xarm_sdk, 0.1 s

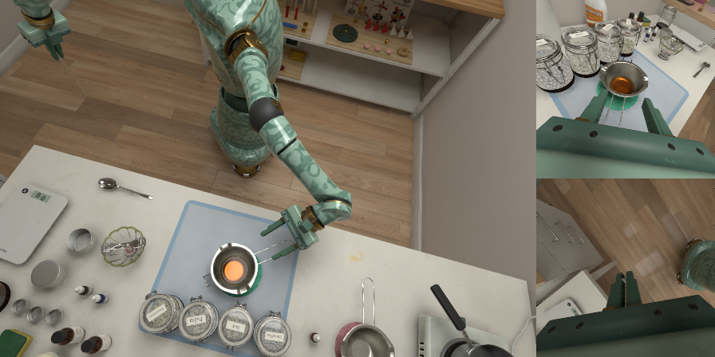R 675 -26 234, 16 -15 -98, -92 -37 -9, 5. L 372 789 132, 83 -6 -55, -7 -100 1, 60. Base. Camera 529 909 913, -29 -34 -89, -86 50 9
right.set_servo_cartesian([675.4, -26.0, 234.2, -174.5, -11.5, -69.1])
right.set_gripper_position(36)
left.set_servo_cartesian([371.8, 789.1, 132.0, 179.2, -56.6, -3.0])
left.set_gripper_position(464)
base.move(0.0, 0.0, 0.0)

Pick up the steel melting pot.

right.set_servo_cartesian([675.5, -26.5, 234.2, -174.5, -11.5, -69.1])
right.set_gripper_position(0)
left.set_servo_cartesian([371.7, 794.1, 129.3, 179.1, -56.5, -5.0])
base.move(-0.2, -0.1, 0.0)
